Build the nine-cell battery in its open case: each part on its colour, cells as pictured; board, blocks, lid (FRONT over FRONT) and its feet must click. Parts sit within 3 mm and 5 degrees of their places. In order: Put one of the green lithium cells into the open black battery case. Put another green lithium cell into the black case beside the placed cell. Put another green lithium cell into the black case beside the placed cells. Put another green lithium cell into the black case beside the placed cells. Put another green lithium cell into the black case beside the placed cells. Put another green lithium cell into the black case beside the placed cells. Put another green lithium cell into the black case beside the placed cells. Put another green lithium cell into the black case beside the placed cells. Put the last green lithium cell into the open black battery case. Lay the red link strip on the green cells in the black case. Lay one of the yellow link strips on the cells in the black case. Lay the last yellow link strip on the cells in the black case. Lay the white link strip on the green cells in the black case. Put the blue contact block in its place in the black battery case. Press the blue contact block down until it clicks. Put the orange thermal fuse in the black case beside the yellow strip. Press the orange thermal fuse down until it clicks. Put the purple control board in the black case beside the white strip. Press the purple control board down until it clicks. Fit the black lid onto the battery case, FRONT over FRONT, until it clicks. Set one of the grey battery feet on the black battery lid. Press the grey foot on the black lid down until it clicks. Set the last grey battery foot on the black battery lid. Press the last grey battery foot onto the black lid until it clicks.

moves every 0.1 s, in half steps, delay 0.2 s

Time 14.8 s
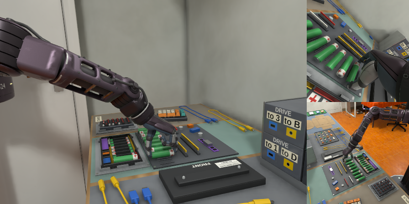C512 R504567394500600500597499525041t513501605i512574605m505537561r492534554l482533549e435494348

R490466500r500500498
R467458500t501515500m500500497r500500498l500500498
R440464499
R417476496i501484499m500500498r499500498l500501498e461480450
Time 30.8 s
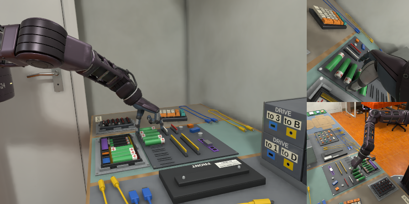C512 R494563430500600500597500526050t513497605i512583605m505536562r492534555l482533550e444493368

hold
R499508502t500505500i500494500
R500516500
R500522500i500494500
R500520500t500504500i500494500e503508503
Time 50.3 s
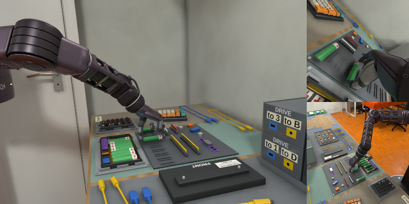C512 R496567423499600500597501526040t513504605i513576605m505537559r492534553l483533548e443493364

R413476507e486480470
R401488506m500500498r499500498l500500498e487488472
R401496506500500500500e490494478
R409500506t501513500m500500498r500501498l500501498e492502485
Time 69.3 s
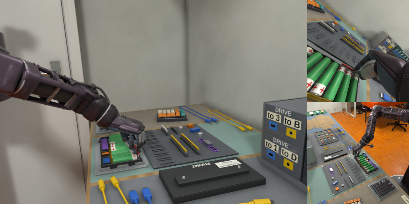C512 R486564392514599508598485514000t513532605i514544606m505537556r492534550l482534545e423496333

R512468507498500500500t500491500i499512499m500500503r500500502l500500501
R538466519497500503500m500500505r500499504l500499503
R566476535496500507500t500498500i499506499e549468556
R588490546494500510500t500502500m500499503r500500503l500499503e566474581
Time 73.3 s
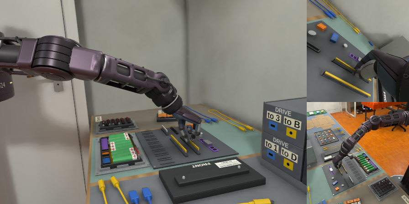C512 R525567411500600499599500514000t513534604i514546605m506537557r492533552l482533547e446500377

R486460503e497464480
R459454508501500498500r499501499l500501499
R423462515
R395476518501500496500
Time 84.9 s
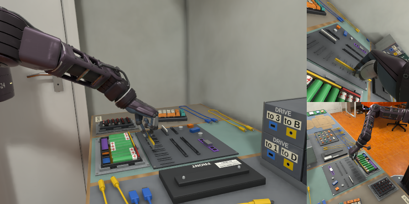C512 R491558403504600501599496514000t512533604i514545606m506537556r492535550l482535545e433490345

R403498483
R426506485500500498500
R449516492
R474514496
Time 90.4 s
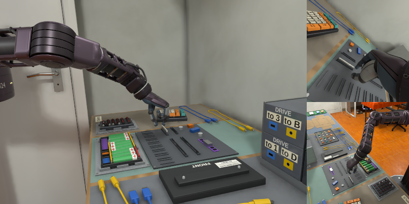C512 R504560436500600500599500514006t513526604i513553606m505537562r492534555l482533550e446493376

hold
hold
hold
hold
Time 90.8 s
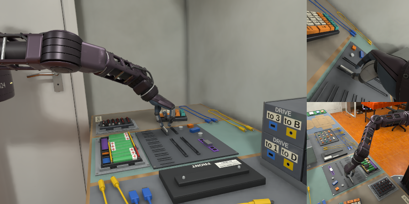C512 R508563440500600500599500514006t513526604i513553606m505537562r492534556l482533550e447497384

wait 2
R498514499t500504500i501494500
R496528499500498500500
R496526499t500504500i501494500
Rt500504500i501494499
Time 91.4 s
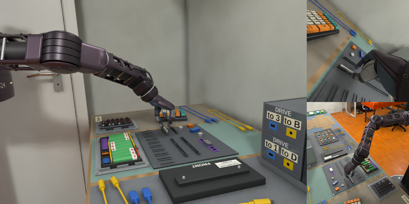C512 R508564439500600500599500514003t513528604i513550606m505537562r492534555l482533550e447497384

R498500500t500504500i501494499
Rt500504500
Rt500502499i500497499
Rt501505498i501495498m500500498r500500498l500500498
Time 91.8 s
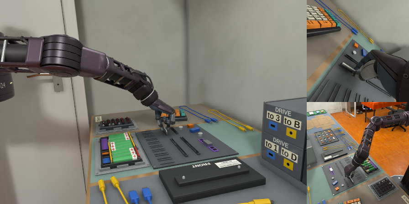C512 R508567439500600500599500515000t513531605i514545606m505537562r492534556l482533550e446499384

Rm500500497
Rt501507498i501494498r500500497l501500498
Rm500500497l501500498
R496496501m500500497r500500498
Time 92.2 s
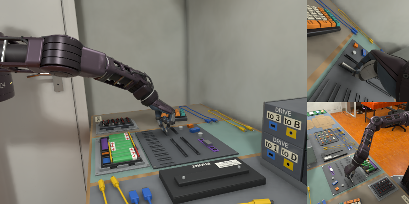C512 R508567439500600500599500515000t513532604i515544605m505537560r492534554l482533548e447499384

R496480501r500500498l500501498
R491464498500500498500
R466456488e499462463
R438462476501500496500t500505499i501493498m500500499r500501499l500501499
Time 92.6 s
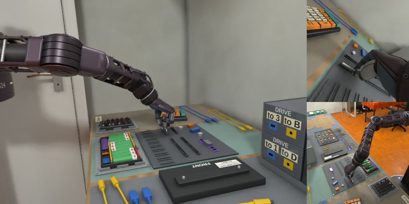C512 R507565439500600500599500515000t513532604i514545606m505537557r492534551l482533546e447499383

R415476466
R403488460501500496500e483476424
R397494460
R393496459499500496500
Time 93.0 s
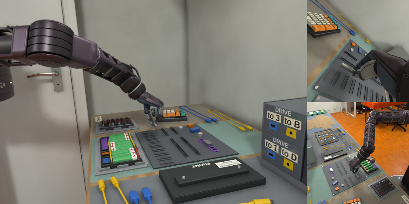C512 R496559434502600500599498515000t512532605i514544606m505537556r492534550l482534545e445493374

R395496458501500496500
R397496458501500496500e477498440
R402498461501500496500e478502452
R409500465t501506498r500501499e480502462
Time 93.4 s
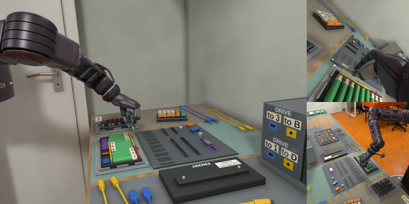C512 R477558426506600501599494515000t512532605i514544606m505537556r492534550l482534545e442491361

R427510473
R452512481
R475512492
hold
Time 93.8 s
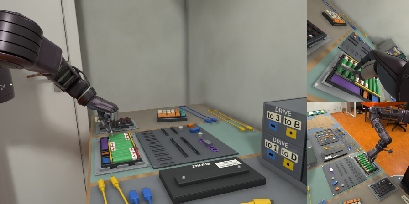C512 R462559420508600501599492515000t512532605i514544606m505537556r492535549l482534545e438491353

hold
hold
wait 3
R498500500505506503500
R500502498507510504500
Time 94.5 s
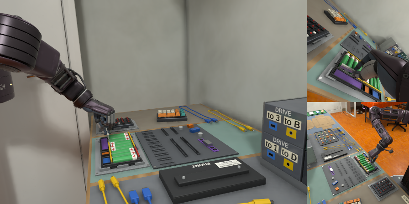C512 R460560419507600501599493515000t512532605i514544606m505537556r492535549l482534545e437493352

R500502498507510504500
R500502500
hold
hold
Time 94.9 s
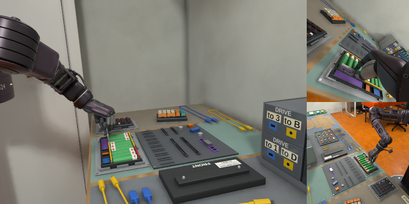C512 R460560419505600505599494510000t512532605i514544606m505537556r492535549l482534545e437494351

hold
R497500503500500502500t502506498
R497502503502500501500
R500510502509500502500
R502518500513500503500
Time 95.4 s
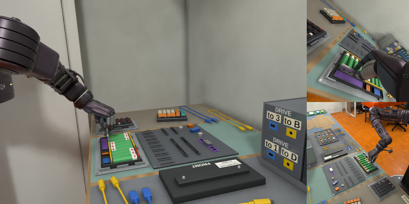C512 R460560419505600505599495510000t513532605i514544606m505537556r492535549l482534545e437494351

R502520500511500503500
R500516500
R500508500
R500502498
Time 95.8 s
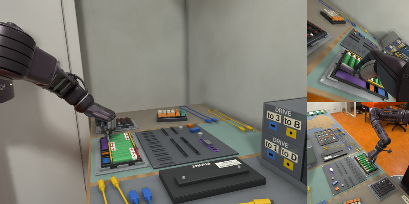C512 R460563419503599511600496509000t513532604i514544606m505537556r492535549l482534545e435496348

R500500498493500498500
R497500503487500497500
R495502505
R495502503493500498500
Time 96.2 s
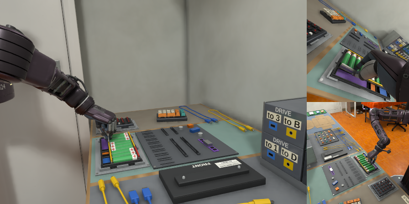C512 R461564418503599511599496509000t513532604i514544606m505537556r492535549l482534545e435497348

R496502501
hold
hold
Rt501505498i500495498
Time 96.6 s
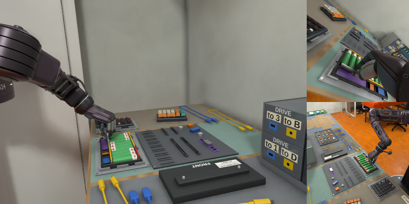C512 R460565419505600505599495510000t513532604i514544606m505537556r492535549l482534545e437497351

Ri500496498r500500501
Rt500502499i500498499
R498502500t500500501i501500500r500500499
Rt500498500i500502500r500500499
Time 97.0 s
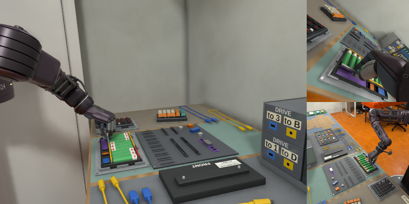C512 R460565419505600505599495510000t513532604i514544605m505537556r492535549l482534545e437497351

Rt501496500i500504500
R500492502t501494499i499509500m500500502r500500502l500500501
R502476501t500494500i498510500r500498503l500499503
R514456505499500502500t499498500i498509500r500498503
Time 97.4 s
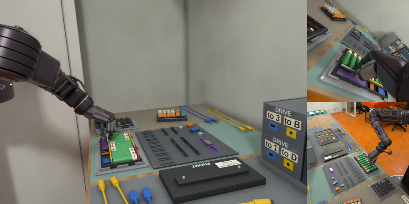C512 R460565419505600505599495510000t513529604i514546605m505537556r492535549l482534545e437497351

R530446511497500503500i499502500m500500502r500498503l500500502e504450507
R548442519495500503500i500499500r500500502l500500501
R557448521493500504500m500500502r500500502l500500501
R556456519493500504500m500500502r500501502l500499502
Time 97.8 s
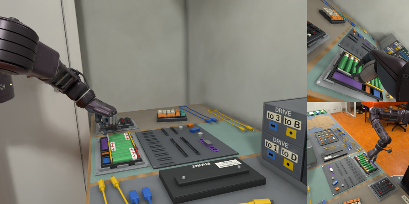C512 R463559419503600505599496509008t513525604i513555605m505537558r492533553l482534548e437493351

R547464515495500503500i500499500
R530476511m500500502
R514488507m500500502
hold
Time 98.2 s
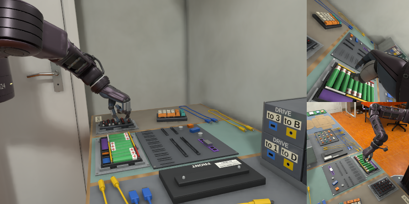C512 R473550422501600500600499510007t512526604i513553605m505536560r492534555l482533549e439485355

hold
hold
R498496500
R498490500e498486500
R498478500e500474500
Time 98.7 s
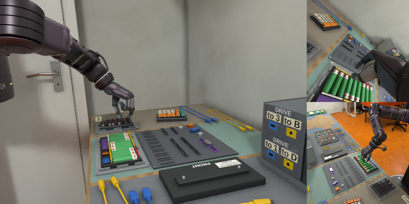C512 R475549423500600500600500510006t512526604i513553605m505536562r492534555l482533550e439485356

R497466503e500462502
R497454503e500456500
R498446500e498452499
R498444500e497452497
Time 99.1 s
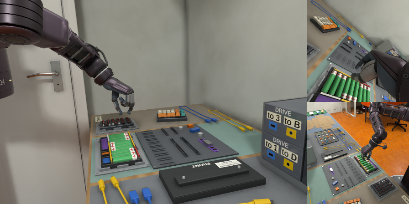C512 R475544423501600500600499510006t512526604i513553605m505536562r492534555l482533550e439480356

R498448500e500454498
R499452502e500454500
R499456502e500456500
R499458502e500458500
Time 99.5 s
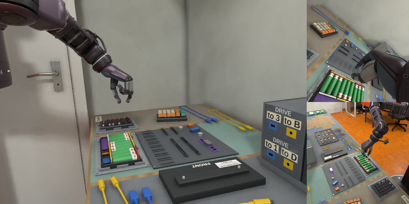C512 R475534423500600500600500510006t512526604i513553605m505536562r492534555l482533550e438472356

R498458500e500458500
R498454500e500454500
R498450500e500452500
R499448502e500450500
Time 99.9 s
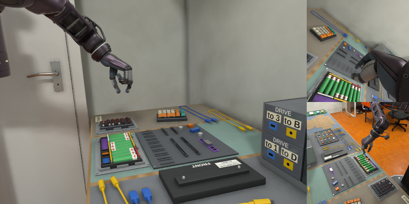C512 R475526423500600500600500510006t512526604i513553605m505536562r492534555l482533550e439463356

R499448502e500450500
R499450502e500450500
R498448500e500450500
R496448501e500450500
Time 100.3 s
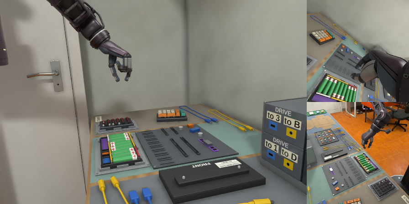C512 R475515423500600500600500510006t512526604i513553605m505536562r492534555l482533550e439452356

R497448503e500450500
R497450503e500450500
R499450502e500452500
R498450500e500450500
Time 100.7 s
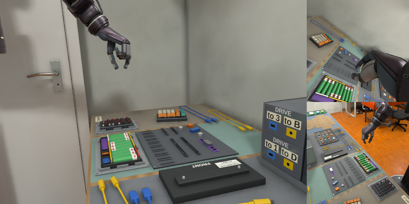C512 R475507423500600500600500510006t512526604i513553605m505536562r492534555l482533550e439444356

R498454500e500452500
R499464502e502460501
R499478502e502476500
Re501486504
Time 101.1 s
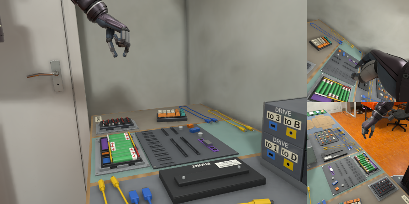C512 R475498423501600500600499510006t512526604i513553605m505536562r492534555l482533550e439435356

hold
hold
R497496503
hold
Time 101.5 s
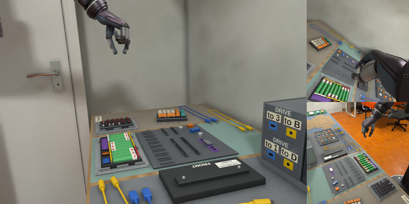C512 R475497423500600500600500510006t512526604i513553605m505536562r492534555l482533550e439432357

hold
B501497503
B503491512
B506482525
B509473538
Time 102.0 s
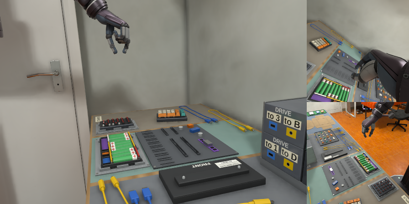C512 R475496424501600500599499511006t512526604i513553605m505536562r492534555l482533550e440431356

B512464549
B515457560
B518451568
B520447574
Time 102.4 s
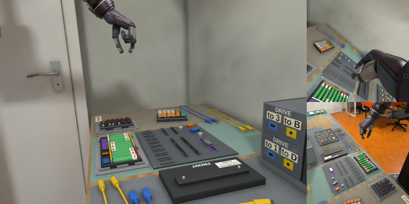C512 R480496427501600500598499522006t512526604i513553605m505536562r492534555l482533550e450431357

B522443580
B522443581
B522442582
R497498505498500500500 B522443580
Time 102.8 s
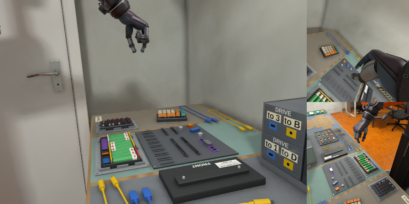C512 R489496435500600501591499542006t512526604i513553605m505536562r492534555l482533550e474431360

B521446577
B519449571
R499500502 B516456562
B513462552
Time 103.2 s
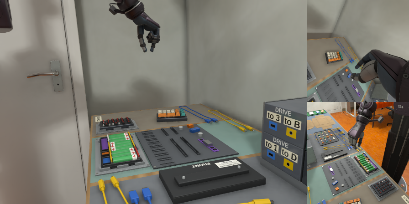C512 R497496446500600500579500561006t512526604i513553605m505536562r492534555l482533550e499431370

B510470542
B507479530
B504488517
hold
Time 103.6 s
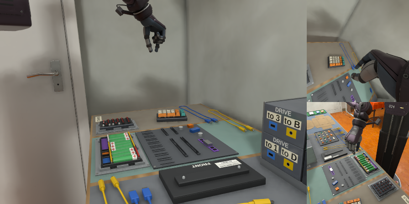C512 R500496454500600500570500572006t512526604i513553605m505536562r492534555l482533550e514431380

hold
hold
hold
hold
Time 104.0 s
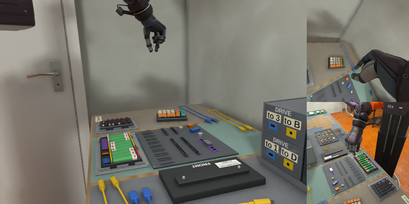C512 R500496455500600500568500573006t512526604i513553605m505536562r492534555l482533550e517431383

R511522495500502500500t500495500i499505500
R520544491500504500500t500485500i499515500
R533572483500508500500i500514500
R545586481500510500500i500510500
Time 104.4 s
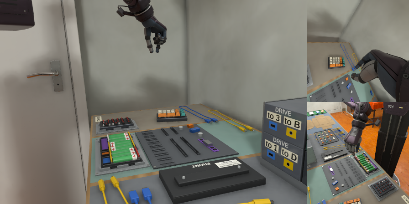C512 R501498455500600500569500573010t512523604i513555605m505536562r492534555l482533550e517432382

R550600477500512500500e508556484
R552602477500512500500
R552604477502512500500
R552604477502512500500e498560492
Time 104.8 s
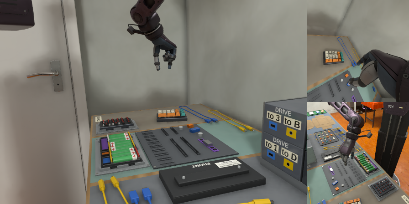C512 R510515451500600499573501568028t512511604i512568605m505536562r492534555l482533550e519441379

R554604476500512500500e495558497
R554604476500512498500e492560500
R554604476500512498500e489564499
R552604477502512500500e485562508
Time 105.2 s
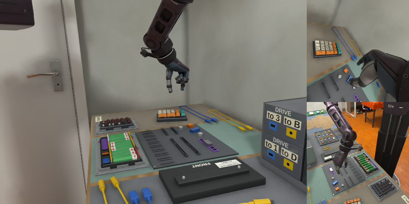C512 R521535447499600500578501562029t512511604i512568605m505536562r492534555l482533550e519452378

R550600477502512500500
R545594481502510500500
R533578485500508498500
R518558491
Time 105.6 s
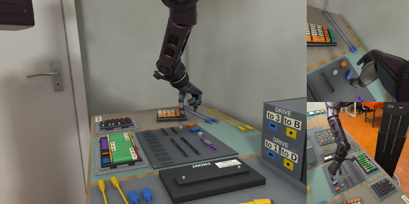C512 R531555443499600500583501556029t512511604i512568605m505536562r492534555l482533550e516464379

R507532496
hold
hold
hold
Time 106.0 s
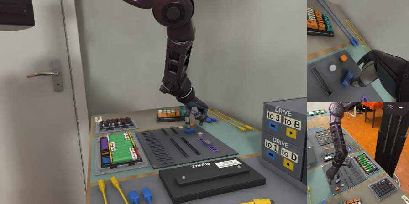C512 R535565441500600500584500554029t512511604i512568605m505536562r492534555l482533550e512473381

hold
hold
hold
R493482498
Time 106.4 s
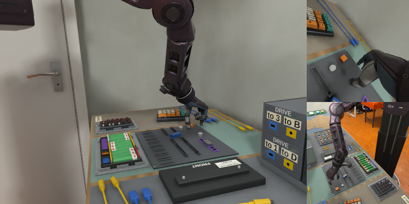C512 R535565441500600500584500554029t512511604i512568605m505536562r492534555l482533550e512473381

R486468493
R464468480500502500500e516476475
R440484468e513486468
R421500458500502500500e506504467
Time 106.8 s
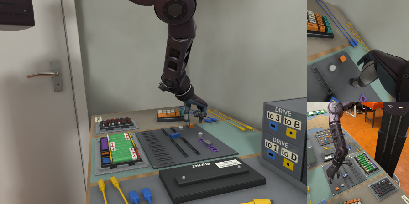C512 R533561440500600500584500554029t512511604i512568605m505536562r492534555l482533550e513471379

R424510459500504500500e500514473
R441520469e494520485
R462526481e493520496
R481520490
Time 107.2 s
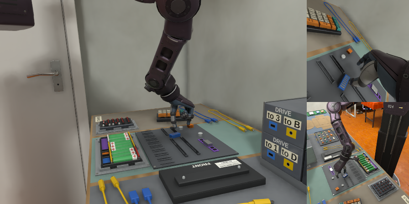C512 R520561433500600500586500552029t512511604i512568605m505536562r492534555l482533550e515471374

hold
R498500500
R498500500
hold
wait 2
